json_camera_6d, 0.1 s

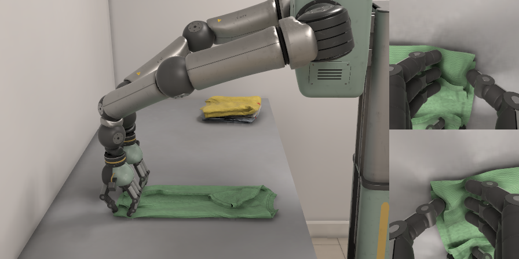R -200 183 1725, 7 96 28, 99 -3 -16, 24, tips 0 -21 144, 23 22 146, 0 20 147, -23 21 147. L -211 229 1600, 8 92 39, -99 3 13, 31, tips 0 25 145, 23 -24 147, 0 -24 146, -23 -24 146. Base. Camera 763, -3 -94 -33
{"right": {"position": [-0.200, 0.183, 1.725], "rotation": [0.146, -0.282, 0.948, 0.987, -0.025, -0.160], "gripper": 0.024, "thumb": [0.000, -0.021, 0.144], "index": [0.023, 0.022, 0.146], "middle": [0.000, 0.020, 0.147], "ring": [-0.023, 0.021, 0.147]}, "left": {"position": [-0.211, 0.229, 1.600], "rotation": [-0.112, 0.396, -0.911, -0.991, 0.030, 0.134], "gripper": 0.031, "thumb": [0.000, 0.025, 0.145], "index": [0.023, -0.024, 0.147], "middle": [0.000, -0.024, 0.146], "ring": [-0.023, -0.024, 0.146]}, "base": [0.000, 0.000, 0.000]}

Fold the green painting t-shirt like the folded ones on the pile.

{"right": {"position": [-0.197, 0.185, 1.726], "rotation": [0.146, -0.283, 0.948, 0.987, -0.028, -0.160], "gripper": 0.026, "thumb": [0.000, -0.022, 0.145], "index": [0.023, 0.021, 0.146], "middle": [0.000, 0.020, 0.147], "ring": [-0.023, 0.020, 0.146]}, "left": {"position": [-0.209, 0.231, 1.600], "rotation": [-0.112, 0.396, -0.911, -0.990, 0.030, 0.134], "gripper": 0.012, "thumb": [0.000, 0.011, 0.141], "index": [0.023, -0.017, 0.145], "middle": [0.000, -0.017, 0.144], "ring": [-0.023, -0.017, 0.144]}, "base": [0.000, 0.000, 0.000]}
